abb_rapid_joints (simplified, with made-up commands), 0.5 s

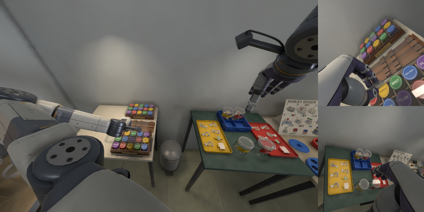R joints 117 21 -85 100 -99 93 -101, 519 0 505, 0 0 -100, 100 0 0, 96, tips 15 -12 123, 21 106 124, 4 106 125, -13 107 122, -28 104 102. L joints 71 103 -115 135 8 -66 101, 317 493 141, 1 20 -98, -79 -60 -13, 4, tips 15 -37 124, 24 -56 125, 6 -57 125, -9 -40 59, -19 -37 58. Torso joints 812. Base. Camera 115 55 713, 58 49 -65, 64 -77 0
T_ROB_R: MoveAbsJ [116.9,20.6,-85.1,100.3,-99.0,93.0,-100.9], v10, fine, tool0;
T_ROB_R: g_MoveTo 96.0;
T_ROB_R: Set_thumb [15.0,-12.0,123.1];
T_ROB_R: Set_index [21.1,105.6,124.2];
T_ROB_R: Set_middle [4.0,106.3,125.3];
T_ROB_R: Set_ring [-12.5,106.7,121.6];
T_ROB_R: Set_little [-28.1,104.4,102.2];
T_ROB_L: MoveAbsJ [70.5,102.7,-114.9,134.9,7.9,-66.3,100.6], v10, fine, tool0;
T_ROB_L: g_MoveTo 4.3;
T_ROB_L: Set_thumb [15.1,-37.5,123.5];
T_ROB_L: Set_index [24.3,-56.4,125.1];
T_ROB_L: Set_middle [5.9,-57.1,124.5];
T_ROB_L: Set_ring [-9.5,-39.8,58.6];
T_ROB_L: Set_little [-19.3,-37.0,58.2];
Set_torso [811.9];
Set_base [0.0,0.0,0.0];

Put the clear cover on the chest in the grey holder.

T_ROB_R: MoveAbsJ [117.0,20.7,-85.0,100.5,-99.0,93.0,-100.9], v10, fine, tool0;
T_ROB_L: MoveAbsJ [67.6,95.9,-118.9,135.6,2.8,-72.2,108.8], v100, fine, tool0;
T_ROB_L: g_MoveTo 0.0;
T_ROB_L: Set_thumb [18.2,-63.1,112.3];
T_ROB_L: Set_index [21.3,-43.5,119.9];
T_ROB_L: Set_middle [5.3,-45.3,118.7];
T_ROB_L: Set_ring [-9.7,-39.9,58.6];
T_ROB_L: Set_little [-18.6,-37.5,58.4];
Set_base [0.1,-0.2,0.0];
